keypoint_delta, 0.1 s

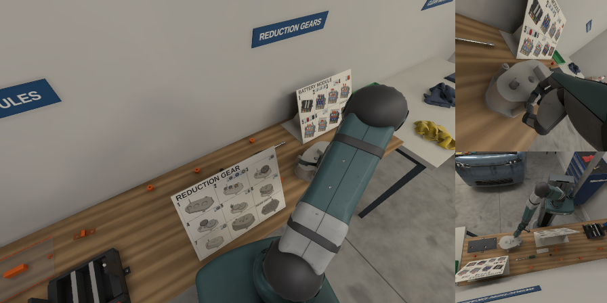R 407 778 535, 1 100 2, 55 -2 83, 0, tips 16 35 106, 20 55 108, 7 44 72. Base. Head -17 50. Camera 853, 0 76 64, 100 0 0

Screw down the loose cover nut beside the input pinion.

R500501500500499499500499500t504505498i500495497m500500500 B500500500
